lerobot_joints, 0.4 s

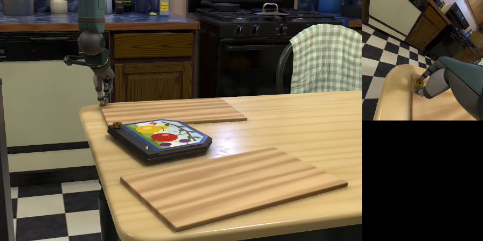R joints -74 87 97 -41 0, 173 451 774, 0 0 -100, 28 96 0, 9, tips 15 29 124, 16 64 126, 6 43 66. Torso joints 877. Base. Camera 409 -1138 1198, 1 96 -29, 100 0 2
{"j1.pos": -74.0, "j2.pos": 87.4, "j3.pos": 96.9, "j4.pos": -41.2, "j5.pos": 0.1, "grip.pos": 10, "thumb_x.pos": 15.2, "thumb_y.pos": 29.1, "thumb_z.pos": 124.4, "index_x.pos": 15.5, "index_y.pos": 63.7, "index_z.pos": 125.6, "middle_x.pos": 6.1, "middle_y.pos": 43.4, "middle_z.pos": 65.6, "t1.pos": 876.7, "forward.pos": 0.0, "left.pos": 0.0, "turn_left.pos": 0.0}

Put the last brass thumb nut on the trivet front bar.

{"j1.pos": -73.0, "j2.pos": 81.4, "j3.pos": 104.8, "j4.pos": -43.1, "j5.pos": 0.1, "grip.pos": 0, "thumb_x.pos": 15.3, "thumb_y.pos": 38.5, "thumb_z.pos": 122.2, "index_x.pos": 16.7, "index_y.pos": 54.5, "index_z.pos": 123.1, "middle_x.pos": 6.1, "middle_y.pos": 44.4, "middle_z.pos": 62.5, "t1.pos": 876.6, "forward.pos": -0.1, "left.pos": 0.0, "turn_left.pos": 0.0}
